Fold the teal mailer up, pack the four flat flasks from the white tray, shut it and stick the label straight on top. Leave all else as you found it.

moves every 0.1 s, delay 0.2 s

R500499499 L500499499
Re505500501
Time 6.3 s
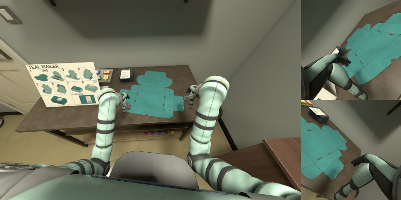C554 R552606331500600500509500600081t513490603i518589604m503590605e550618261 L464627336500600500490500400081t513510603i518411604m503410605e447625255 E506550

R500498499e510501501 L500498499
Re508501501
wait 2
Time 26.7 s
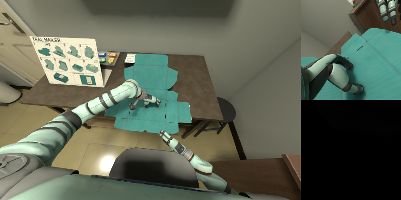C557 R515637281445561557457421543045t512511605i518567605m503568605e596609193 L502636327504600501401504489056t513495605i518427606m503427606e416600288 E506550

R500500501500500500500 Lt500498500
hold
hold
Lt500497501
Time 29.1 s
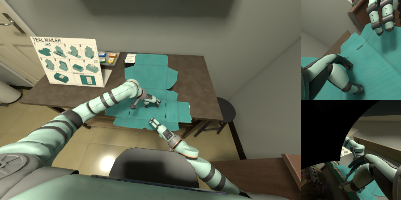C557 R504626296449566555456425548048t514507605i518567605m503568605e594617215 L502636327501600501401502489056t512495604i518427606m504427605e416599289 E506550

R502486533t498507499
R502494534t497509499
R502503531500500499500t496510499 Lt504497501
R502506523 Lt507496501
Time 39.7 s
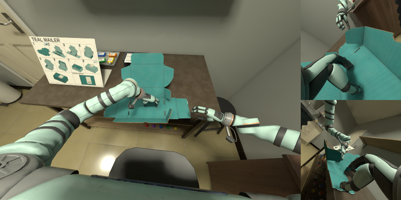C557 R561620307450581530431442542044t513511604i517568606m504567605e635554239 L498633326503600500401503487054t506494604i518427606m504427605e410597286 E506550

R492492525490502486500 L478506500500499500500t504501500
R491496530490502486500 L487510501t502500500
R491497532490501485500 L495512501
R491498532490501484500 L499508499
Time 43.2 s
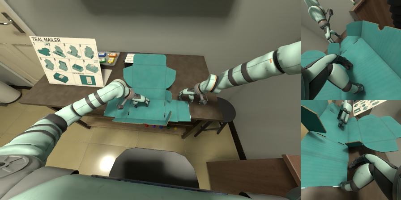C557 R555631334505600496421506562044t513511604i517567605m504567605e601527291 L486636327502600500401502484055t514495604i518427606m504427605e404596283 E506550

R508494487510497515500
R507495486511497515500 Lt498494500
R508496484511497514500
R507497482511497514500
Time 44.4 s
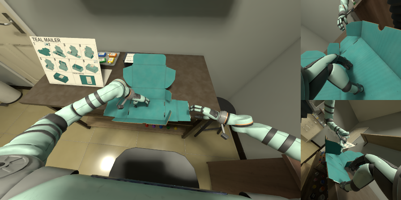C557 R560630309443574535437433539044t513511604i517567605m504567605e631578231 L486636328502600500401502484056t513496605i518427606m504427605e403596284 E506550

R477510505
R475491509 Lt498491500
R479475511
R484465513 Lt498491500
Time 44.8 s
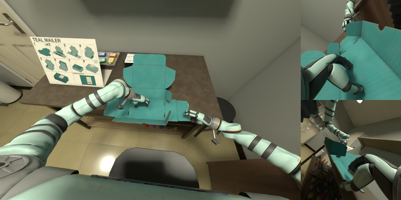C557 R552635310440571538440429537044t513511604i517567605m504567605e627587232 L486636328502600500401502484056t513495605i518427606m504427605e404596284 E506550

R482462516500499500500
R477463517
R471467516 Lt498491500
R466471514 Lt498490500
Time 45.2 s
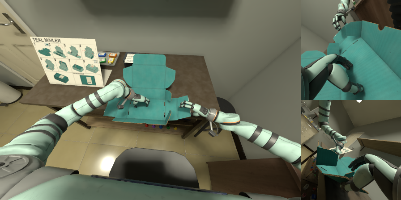C557 R543619317440571537440430537045t513510604i517567605m504567605e628581242 L486636328501600500401501484056t513495604i518427606m504427605e403596284 E506550

R461477510t500503500
R457484507
R454492505
R457499503 Lt498490500
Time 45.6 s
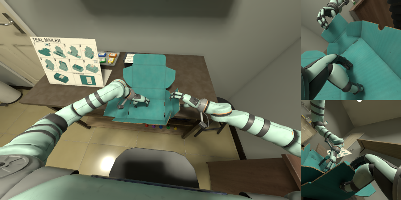C557 R529610321440571537440430537045t512510604i517567605m504567605e626580252 L486636328501600500401501484056t513495604i518427606m504427605e404596284 E506550

R473501502t500502500
hold
R499499500
Rt501503501
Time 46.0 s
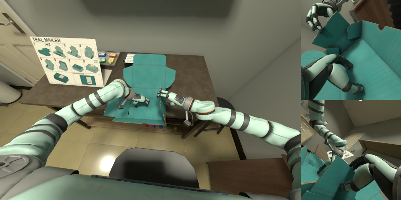C557 R515610322440571537439430537044t512511604i517567605m504567605e618584262 L486636328501600500401501484055t513495604i518427606m504427605e404596284 E506550

hold
R510495499t502497501i500506500m500506500 Lt497492500i500498500m500498500
R528487498t502495500
R538481498498498497500t502495500
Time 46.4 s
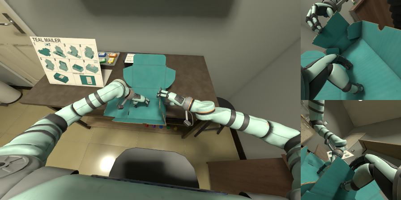C557 R515609322440571537440429537044t512511605i517567605m504568605e618585263 L486636328502600500401502484055t513495604i518427606m504427605e404596283 E506550

R538478498496496491500t501496499
R528481500495494487500 Lt497493500
R512486503493493485500t500499499
R494494506492494484500t499501500 L494499499
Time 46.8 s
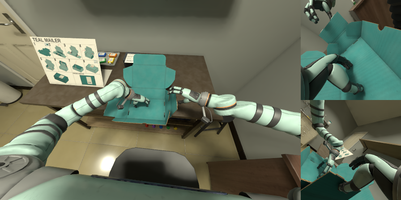C557 R531601321445577532432437537056t514505605i517573605m503573605e627567259 L486636328501600500401501484058t513495604i518425606m504425605e403596284 E506550

R478502509493494484500 L484485498e486495493
R468507510493493484500 L475475498501498496500t499498500
R465508508493493483500 L466476496502496494500t502505500
R464508507494493483500 L459483495503493491500t502507500
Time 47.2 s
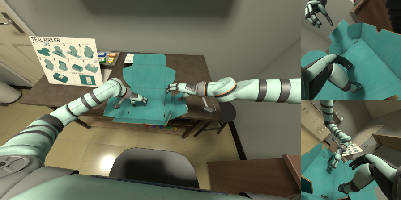C558 R525602323464592516415461534055t513505605i517573605m503573605e616534278 L480631326504600501402504483051t510489604i518425606m504425605e397593279 E506550

R464508508494493483500 L455492496504491489500t502506500
R465513509494494484500 L454498498504490488500e475500454
R466522509495494486500 L454500498503489487500e481502453
R470533506497496490500 L455501502503489488500e488503459
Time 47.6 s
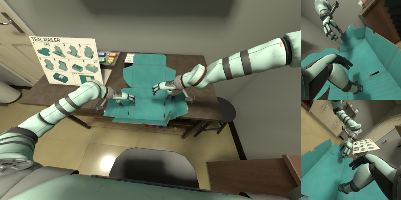C557 R510607327487599504405487528055t513506605i517573605m503573605e585517295 L462626326519598508406521472058t512495605i518425606m504425605e384590262 E506550

R477543502499498495500 L457502510504490489500
R484546500 L467505521503493492500
R489543499500500501500 L480509535
R493536499 L489510544500499499500
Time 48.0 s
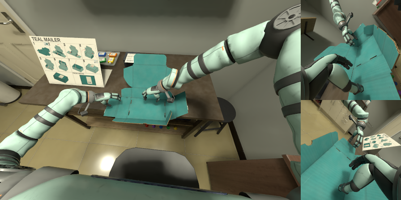C557 R500625330498600501403497524055t513506605i517573605m503573605e567528303 L444628331534593516416537460058t513496605i518425606m504425605e382593250 E506550

R497527498 L492510545500499500500
R500515498 L495507534
R502509497 L499502515
hold
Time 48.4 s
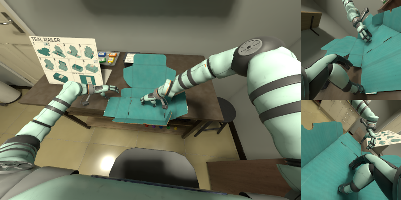C557 R497636330498600500403498524057t512504604i517573605m503573605e564538304 L439632349535592516417538460058t513496605i518425606m504425605e389595264 E506550

hold
Rt502502500
hold
Rt502502501
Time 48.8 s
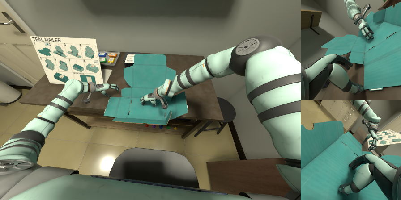C557 R497636330499600500403499524056t512504604i517573605m504573605e563537305 L439633350534593517417538459058t513496605i518425606m504425605e390596265 E506550

L501499502
Rt502503501 L501500502
Rm499499501 L502500501
hold
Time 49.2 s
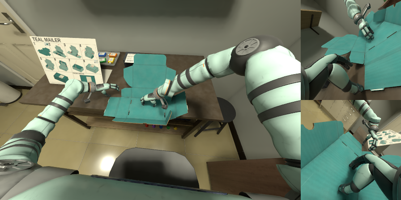C557 R497636330499600500403499524056t512505604i517573605m504574605e563537305 L439633351534593517417538460058t513496605i518425606m504425605e390596266 E506550

Rt502503501
Lt500499500m500501500
R502507498 L505498512t500495500i500504500m500505500
L511498530
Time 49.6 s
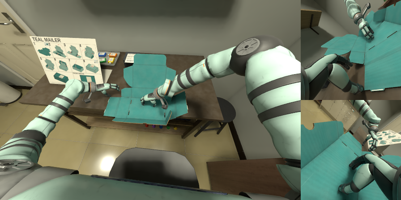C557 R497636330498600501403498524056t512505604i517573605m504574605e563537305 L439633351534593517417538459058t513496605i518425606m504425605e390596266 E506550

R502506499t503503501m500498500 L520498526t500495500i500504500m500505500
L528497505t500496500i500504500m500503500
L521495483t500491500i500506500m500503500
L507491467t500499500i500502500m500501500
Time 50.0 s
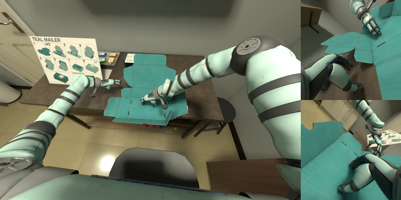C557 R497636330498600500403498524055t513505605i517573605m503573606e563537304 L445633359534593516417538459048t513491605i518430606m504431605e395596274 E506550

L506488462t500493499i500505499m500503499
Rt501503500m500501500 L516488464t500503500i501500500m500500501
Rt500503500i500497500m500500499 L528491473m500500501
Rt500508500i500494500m500498500 L536495483i501497500m500499500
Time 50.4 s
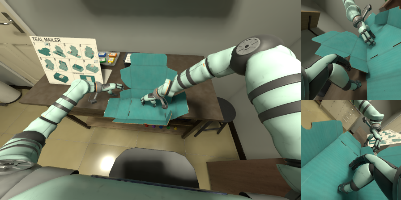C557 R498636330499600500403499524055t513505605i517573605m503572605e563537305 L452628344534593517417538459038t513485604i517435605m504433605e389596263 E506550

Rt500513500i500491500m500496500 L537501492i501497500
Rt500501500i500503500m500502500 L533506498
L524505501i500499500
Rt499499500 Li499501500m500498501
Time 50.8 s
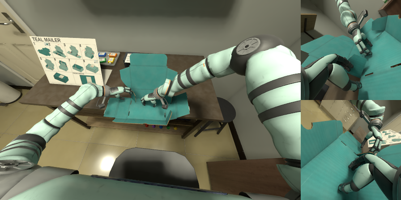C557 R498636330499600500403499524050t513506605i517567605m503570605e563537305 L467629340534593517417538459044t513489605i518432605m503434605e392599265 E506550

Rt499500500 L490497499
L471492498
R501506498 L460492502
L457495509
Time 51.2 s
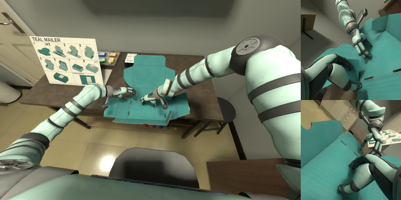C557 R497636330499600500403499524056t513505604i517573605m503573605e563537305 L465628340534593517417538459044t513489605i518433605m503432606e392599265 E506550

Rt499502500 L462499500
L469504481
Rm500500501 L477506464
Rt499503501 L484506453e487497454
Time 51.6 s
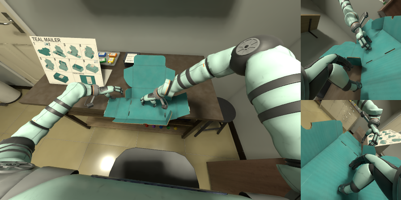C557 R497636330499600500403499524057t513504604i517573605m503573605e563537304 L446628337534592517417538459044t513489605i517433605m503432606e384593256 E506550

L488505450e490497451
L489506449
Rt499504500 L490507449
L490506450
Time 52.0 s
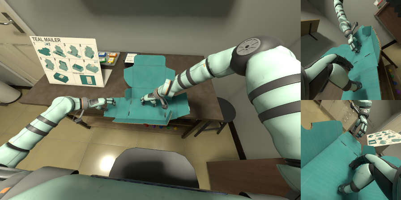C557 R497636330498600500403498524056t513504605i517573605m503573606e563537305 L439631316534593517417538459044t513489605i517433605m503432606e379591234 E506550

L493504463
Rm501500500 L498501484
Rt500504501m501500500 L500500497
hold
